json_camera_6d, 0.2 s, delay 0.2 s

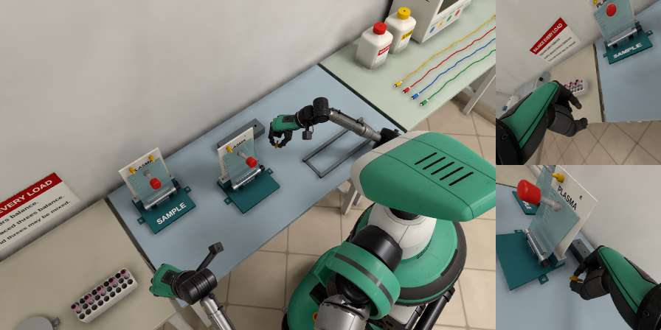R 103 -77 1333, -13 61 78, -95 -31 9, 2, tips 16 34 124, 16 58 126, 6 44 66, -10 41 59, -21 40 54. L -192 320 991, -1 59 81, 88 40 -27, 10, tips 15 -29 125, 15 -65 125, 7 -43 74, -10 -41 66, -22 -39 60. Base. Camera 1201, -3 -53 -85
{"right": {"position": [0.103, -0.077, 1.333], "rotation": [-0.295, 0.732, -0.614, -0.947, -0.310, 0.086], "gripper": 0.002, "thumb": [0.016, 0.034, 0.124], "index": [0.016, 0.058, 0.126], "middle": [0.006, 0.044, 0.066], "ring": [-0.010, 0.041, 0.059], "little": [-0.021, 0.040, 0.054]}, "left": {"position": [-0.192, 0.320, 0.991], "rotation": [0.481, -0.706, 0.520, 0.877, 0.396, -0.273], "gripper": 0.010, "thumb": [0.015, -0.029, 0.125], "index": [0.015, -0.065, 0.125], "middle": [0.007, -0.043, 0.074], "ring": [-0.010, -0.041, 0.066], "little": [-0.022, -0.039, 0.060]}, "base": [0.000, 0.000, 0.000]}

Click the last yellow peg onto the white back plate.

{"right": {"position": [0.072, -0.107, 1.332], "rotation": [-0.208, 0.894, -0.397, -0.974, -0.224, 0.006], "gripper": 0.000, "thumb": [0.017, 0.041, 0.122], "index": [0.017, 0.052, 0.123], "middle": [0.006, 0.044, 0.066], "ring": [-0.010, 0.042, 0.058], "little": [-0.021, 0.041, 0.053]}, "left": {"position": [-0.192, 0.320, 0.991], "rotation": [0.481, -0.706, 0.520, 0.877, 0.396, -0.273], "gripper": 0.010, "thumb": [0.015, -0.029, 0.124], "index": [0.015, -0.065, 0.125], "middle": [0.007, -0.044, 0.074], "ring": [-0.010, -0.041, 0.066], "little": [-0.021, -0.039, 0.060]}, "base": [0.000, 0.000, 0.000]}
